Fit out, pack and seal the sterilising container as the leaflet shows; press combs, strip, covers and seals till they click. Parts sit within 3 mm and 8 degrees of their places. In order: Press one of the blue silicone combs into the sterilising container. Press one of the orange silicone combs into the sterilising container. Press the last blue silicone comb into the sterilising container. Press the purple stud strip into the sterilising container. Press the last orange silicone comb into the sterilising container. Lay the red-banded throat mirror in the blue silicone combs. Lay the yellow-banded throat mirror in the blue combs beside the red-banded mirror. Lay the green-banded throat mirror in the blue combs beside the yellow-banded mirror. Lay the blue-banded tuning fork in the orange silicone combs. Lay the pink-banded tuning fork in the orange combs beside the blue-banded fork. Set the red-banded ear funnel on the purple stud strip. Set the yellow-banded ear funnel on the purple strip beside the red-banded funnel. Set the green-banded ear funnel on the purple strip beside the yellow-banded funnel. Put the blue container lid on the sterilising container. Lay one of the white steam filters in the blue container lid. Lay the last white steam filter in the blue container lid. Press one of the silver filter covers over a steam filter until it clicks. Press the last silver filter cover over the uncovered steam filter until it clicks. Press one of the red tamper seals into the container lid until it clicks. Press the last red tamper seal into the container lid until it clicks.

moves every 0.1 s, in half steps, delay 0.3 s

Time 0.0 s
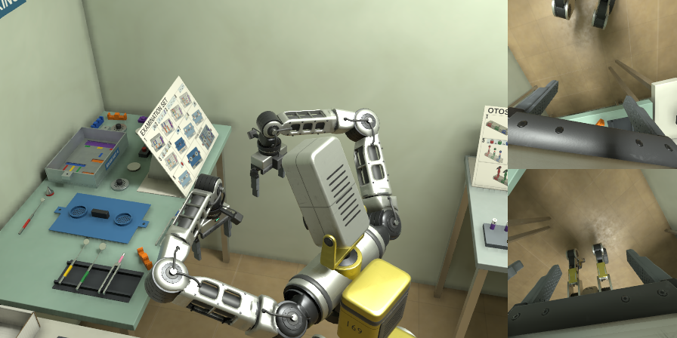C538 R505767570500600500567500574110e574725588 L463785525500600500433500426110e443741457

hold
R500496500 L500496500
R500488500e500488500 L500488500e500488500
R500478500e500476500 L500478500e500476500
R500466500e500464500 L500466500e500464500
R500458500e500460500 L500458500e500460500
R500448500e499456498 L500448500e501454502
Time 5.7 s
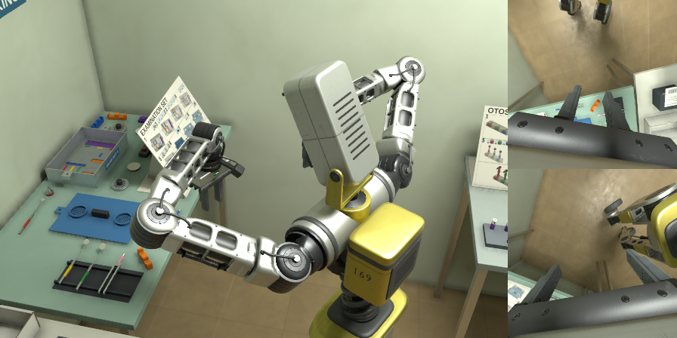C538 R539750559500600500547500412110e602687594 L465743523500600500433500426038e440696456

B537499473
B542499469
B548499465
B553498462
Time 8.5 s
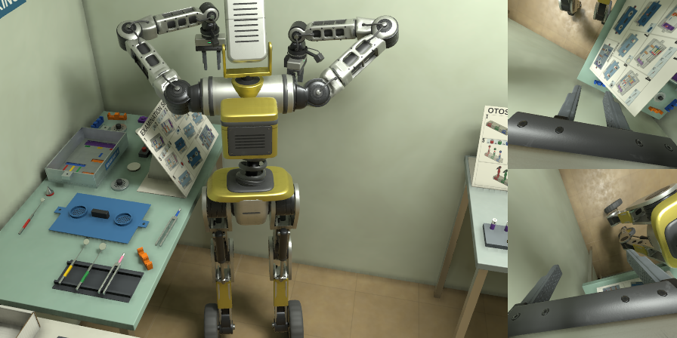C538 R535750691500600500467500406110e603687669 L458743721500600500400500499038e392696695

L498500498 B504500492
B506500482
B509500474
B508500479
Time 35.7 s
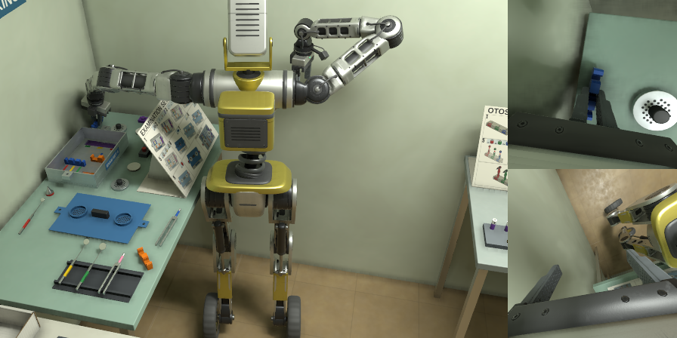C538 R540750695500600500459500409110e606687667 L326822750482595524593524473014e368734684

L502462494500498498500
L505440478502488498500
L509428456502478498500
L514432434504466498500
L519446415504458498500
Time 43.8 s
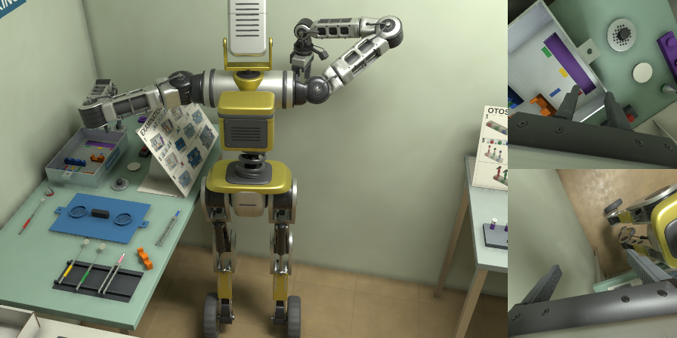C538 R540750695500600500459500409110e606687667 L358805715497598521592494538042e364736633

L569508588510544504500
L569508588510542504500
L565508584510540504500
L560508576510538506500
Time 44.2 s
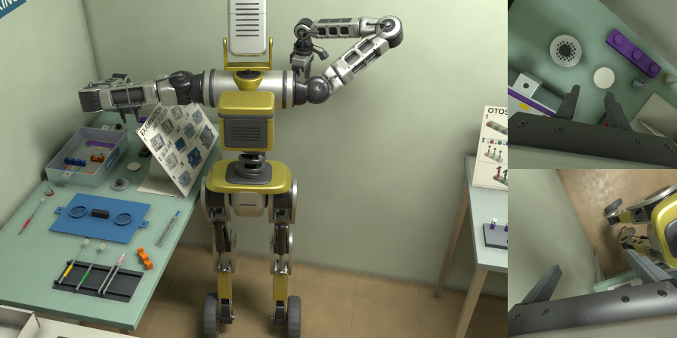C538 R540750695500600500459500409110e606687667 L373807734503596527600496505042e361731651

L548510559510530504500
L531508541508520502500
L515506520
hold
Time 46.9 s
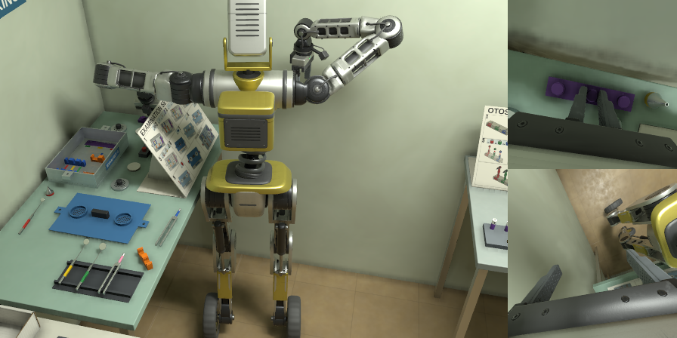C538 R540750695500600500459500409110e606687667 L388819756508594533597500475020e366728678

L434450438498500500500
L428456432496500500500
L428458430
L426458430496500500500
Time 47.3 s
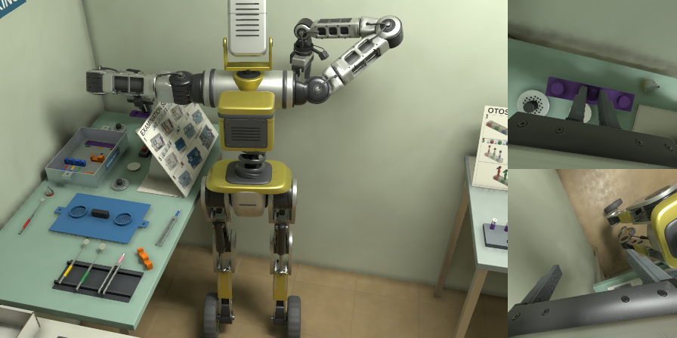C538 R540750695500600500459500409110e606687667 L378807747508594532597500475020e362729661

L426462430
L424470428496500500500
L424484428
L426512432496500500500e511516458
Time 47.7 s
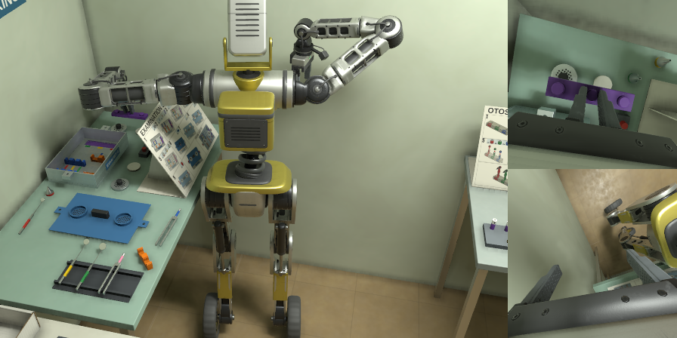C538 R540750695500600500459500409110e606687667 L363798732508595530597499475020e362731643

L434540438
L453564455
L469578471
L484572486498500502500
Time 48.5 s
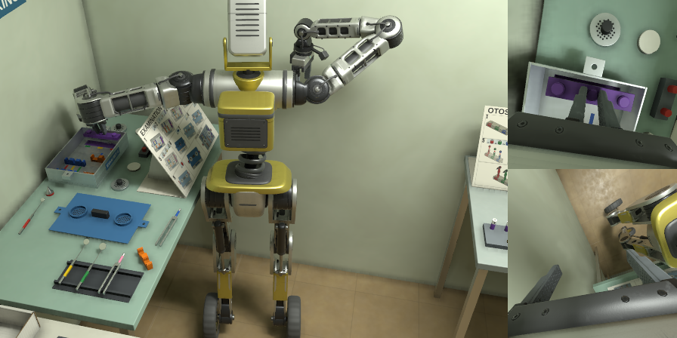C538 R540750695500600500459500409110e606687667 L341812712508596527597499475020e363734635

hold
hold
hold
hold
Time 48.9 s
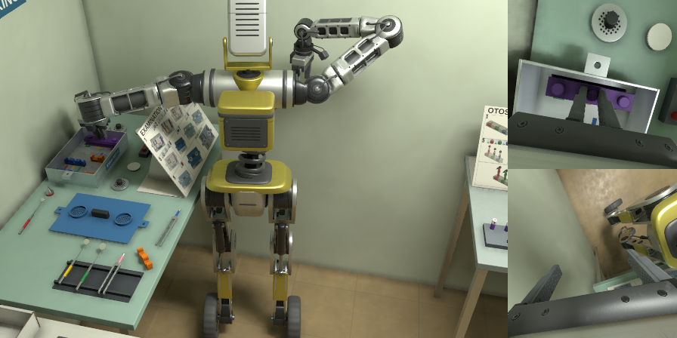C538 R540750695500600500459500409110e606687667 L341815712508596527597499475020e364735636

L502506500500500498500
L502514498
L500516500
L500514500
L498510500
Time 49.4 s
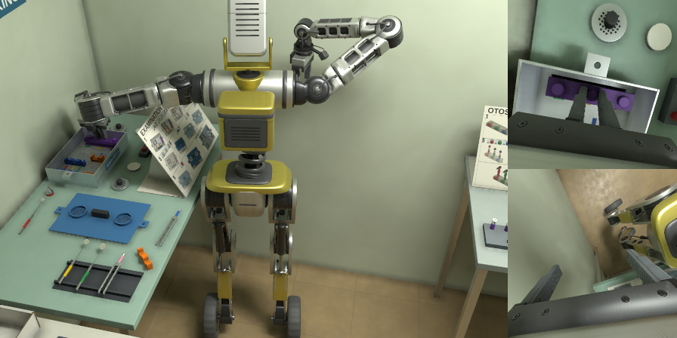C538 R540750695500600500459500409110e606687667 L341816712509596527597498475020e363735636

L494508500
L490504502
L488502504
L492502502500498502500
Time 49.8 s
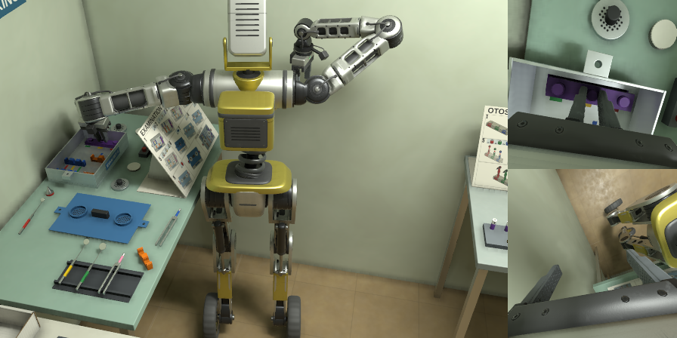C538 R540750695500600500459500409110e606687667 L341819712509596527597498475020e363735638

L496504502500500504500
L496504506502500504500
L498502508
L498500508
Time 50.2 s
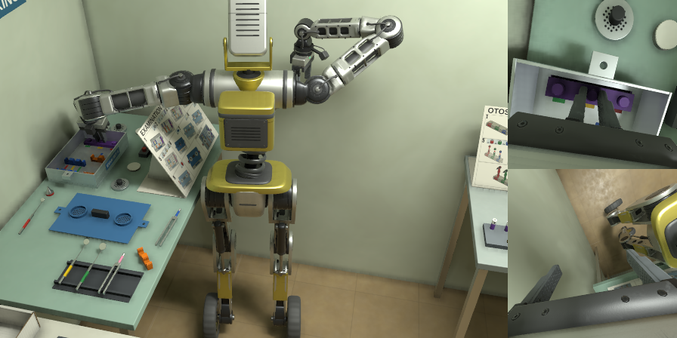C538 R540750695500600500459500409110e606687667 L340819712508596527597498476020e363735639

L498500506504500500500
L498502504508500500500
L498502502512500500500
L498506502510500500500
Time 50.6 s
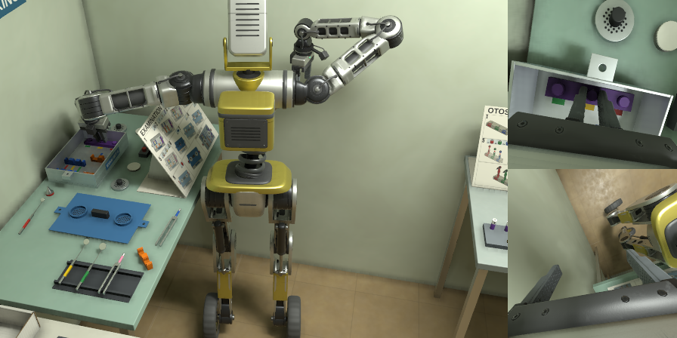C538 R540750695500600500459500409110e606687667 L340819713508596527597499475020e363735639

L498508502
L498512502
L498516502
L498520502
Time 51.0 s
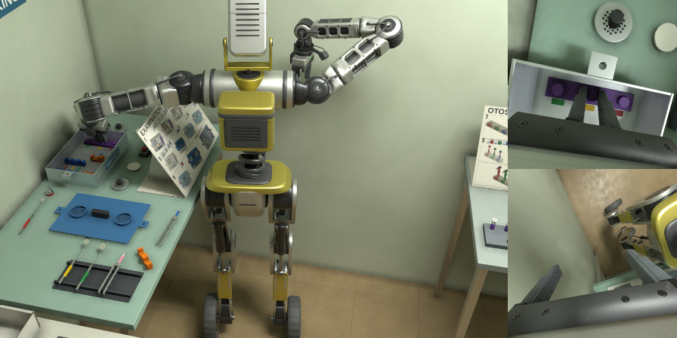C538 R540750695500600500459500409110e606687667 L340820713509594533597500475020e363736637

L498524502
hold
hold
hold
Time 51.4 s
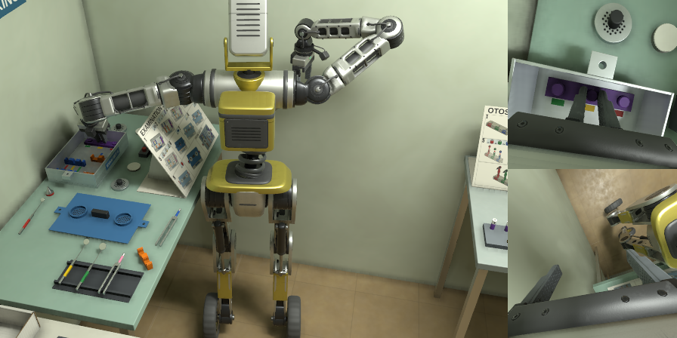C538 R540750694500600500459500409110e606687667 L340820713509594533597500475020e363736637

L500512502500500500500
L500502500e504508490
L500500500e504506490
L500500500500500500510
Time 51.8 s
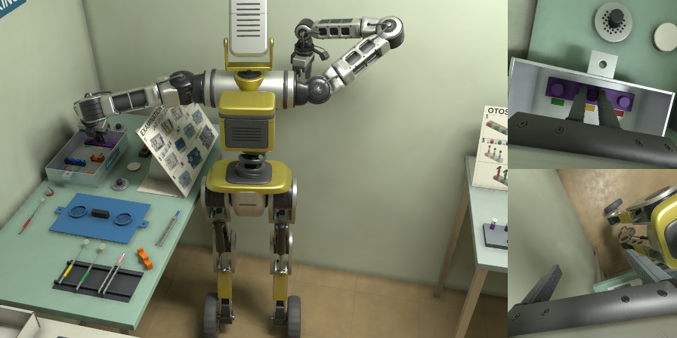C538 R540750694500600500459500409110e606687667 L340820713509594533597500475020e363736637

hold
hold
hold
L502496500
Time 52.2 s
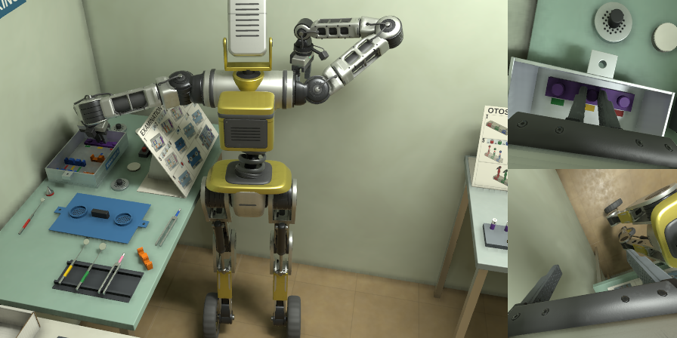C538 R540750695500600500459500409110e606687667 L340820713509594533597500475030e364737636

L504476500
L508452498498504502500
L530432493494518506500
L556426490488532512500
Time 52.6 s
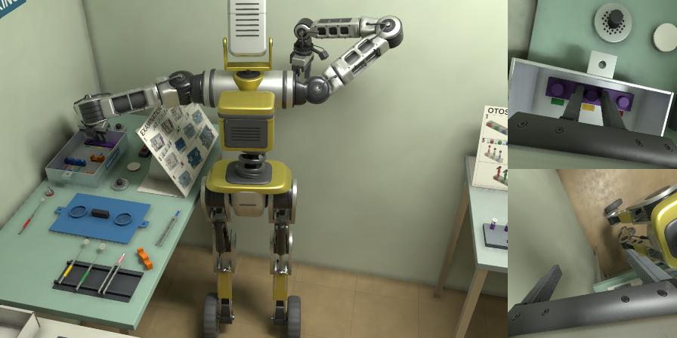C538 R540750695500600500459500409110e606687667 L340818713509594533597500475030e364737635

L578438490485544516500e505486478
L590458487483552519500e502488492
L594470487481556517500e498488502
L594476485480556515500
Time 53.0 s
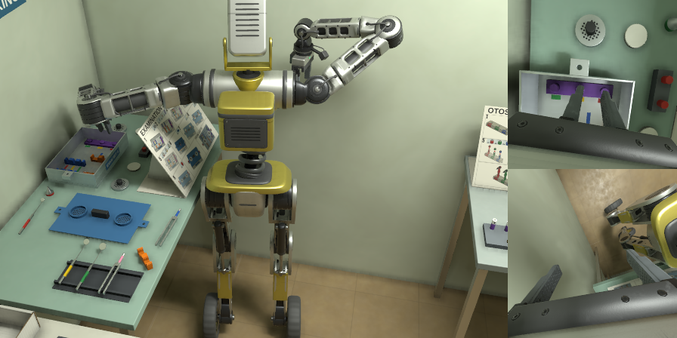C538 R540750695500600500459500409110e606687667 L351804711507597525589505456030e365733630

L590480487480554513500
L582482487480550509500
L564488490484538504500
L544496493488526502500
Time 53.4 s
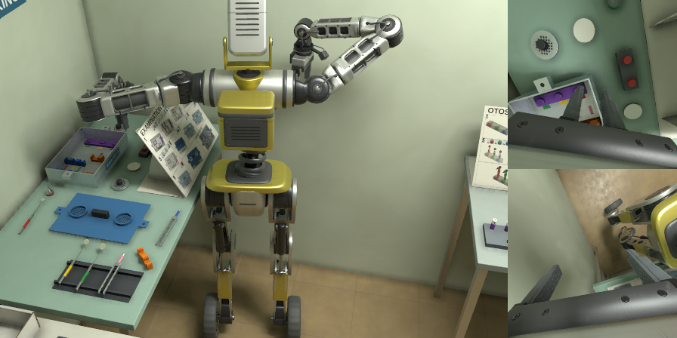C538 R540750695500600500459500409110e606687667 L370798708502600510564506423030e364730632

L524498497494514502500
hold
hold
hold
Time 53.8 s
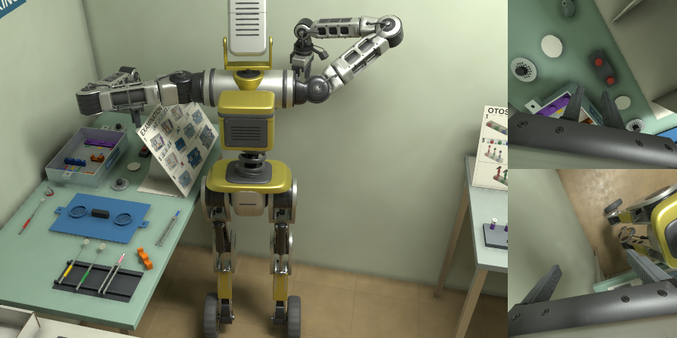C538 R540750695500600500459500409110e606687667 L380796706500600500546501411030e363728637

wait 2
B498500505
B495500514
B491500525
L498500498 B487500535
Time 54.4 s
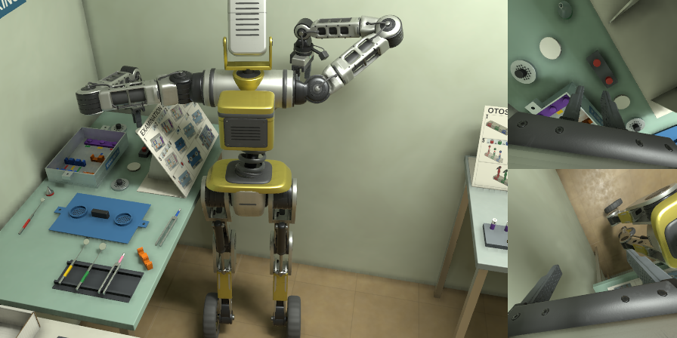C538 R540750695500600500459500409110e606687667 L380796706500600500546500411030e363728637

B483499544
R498500500 B480499552
L500500496 B477499560
B475499567
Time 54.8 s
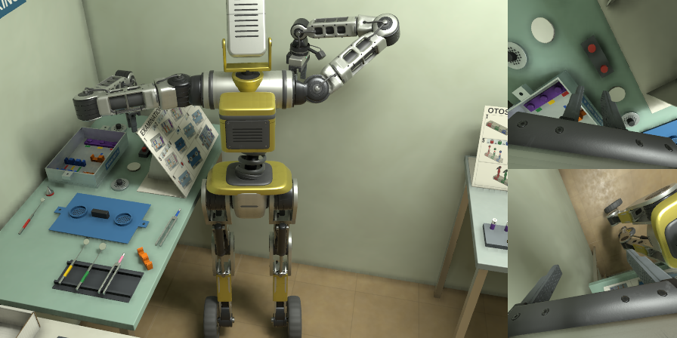C538 R534750695500600500467500406110e602687673 L375796693500600500553500415030e363728619

B473498572
B471498576
B470497580
B469497582
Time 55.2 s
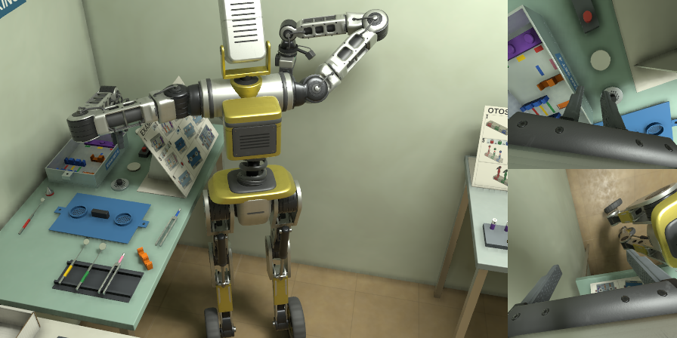C538 R523750692500600500484500401110e592687684 L366796660500600500568501426030e369728584

B469498583
L500500500 B469498582
B470498580
B471498576
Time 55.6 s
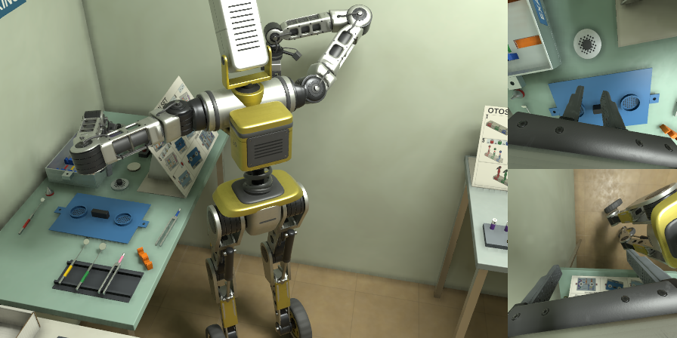C538 R510750685500600500508500400110e579687694 L365796618500600500583501444030e386728544

B473498572
B475498566
B478499560
B481499552
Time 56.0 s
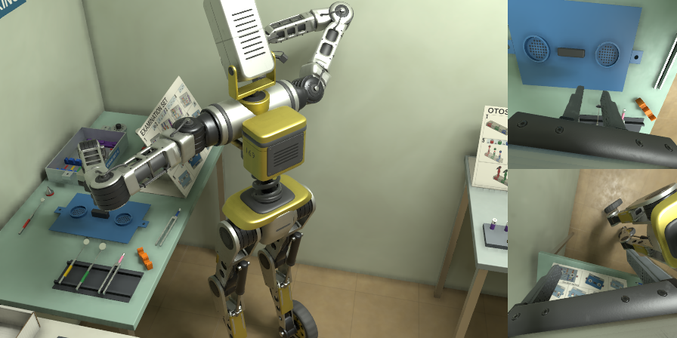C538 R498750675500600500531500405110e564687700 L373796576499600500594501465030e410728510

B484499543
L500500503 B487499534
R501500502 Le498508501 B491500524
B495500514
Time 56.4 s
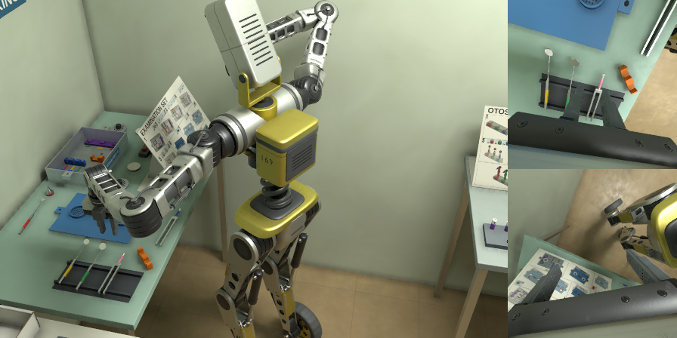C538 R492750667500600500547500412110e553687702 L385796548499600500598501482030e431728491

L497500502 B500500507
B506500512
B515501526
L499502498 B523501543
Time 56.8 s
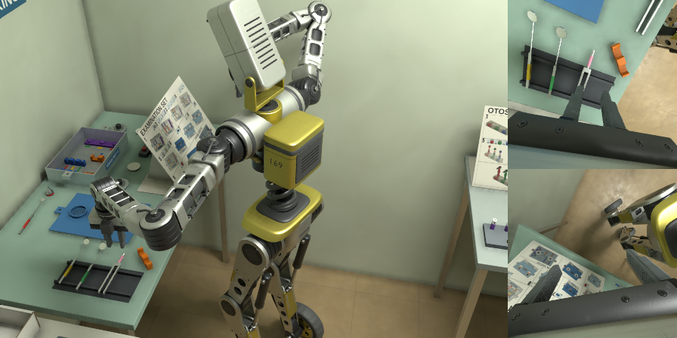C538 R490750664500600500552500415110e550687703 L391796539499600500599501488030e438729485

L499502498 B530502557
B535502566
L502500499 B538502571
B539502572
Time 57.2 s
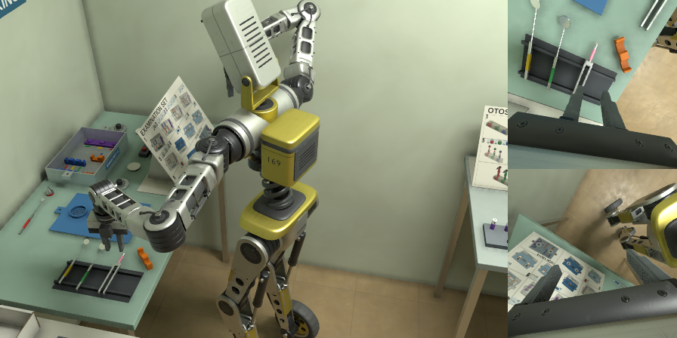C538 R477750666500600500560500420110e530687712 L390796532499600500600501497030e443729483

B537502568
B532502561
B526502551
L500500500 B519501537
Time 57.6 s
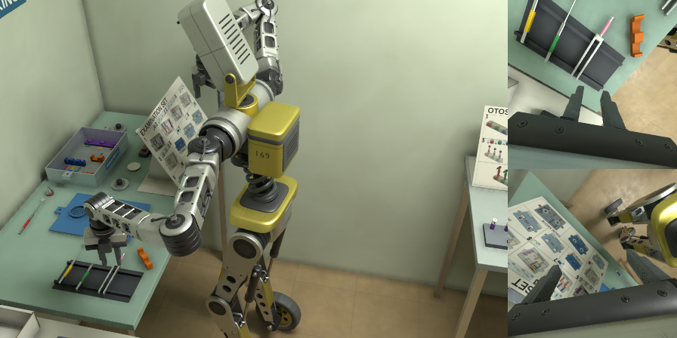C538 R449750666500600500575500434110e490687722 L391796517499600500598501518030e453729480

B511500521
B504500508
L500498502 B500500507
B499500514
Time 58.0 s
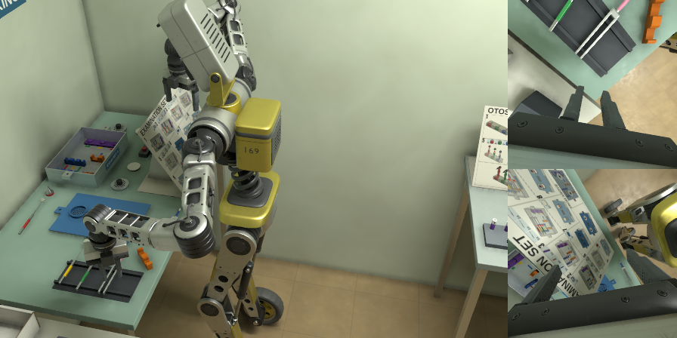C538 R430750663500600500583500445110e468687724 L393797508500600500595500531030e459729479

R500500500 B499500523
B499500532
R500500500 L502500498 B499500540
B499500548
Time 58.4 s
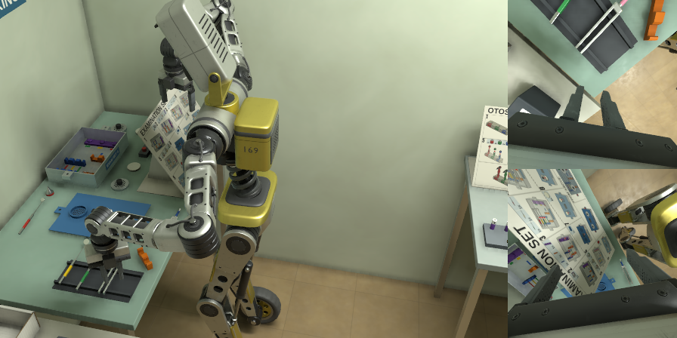C538 R428750661500600500585500448110e463687723 L396796505500600500594501534030e464729478

B499500554
B499500561
L502500500 B498500567
R500500498 B498500572
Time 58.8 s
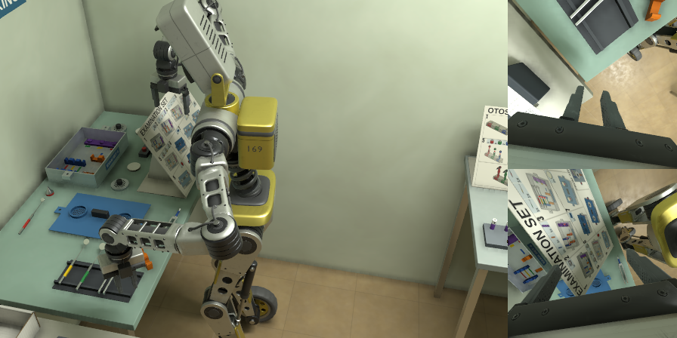C538 R422750654500600500591500459110e448687720 L410796495500600500589501545030e482729477

B498500575
B498500579
B497500582
B497500584
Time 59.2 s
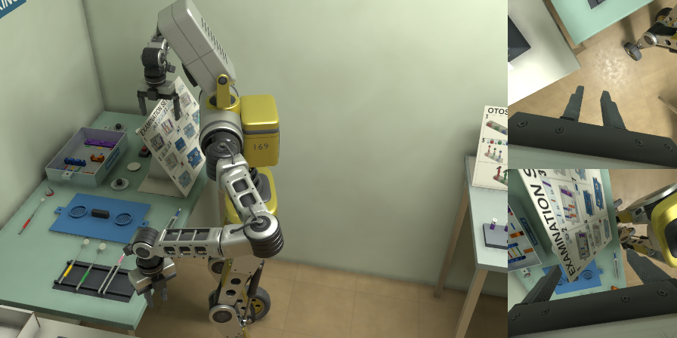C538 R414750641500600500597500478110e426687710 L434796483500600500578501562030e509729480

B498499584
B498499584
L500500500 B498500584
B498500582
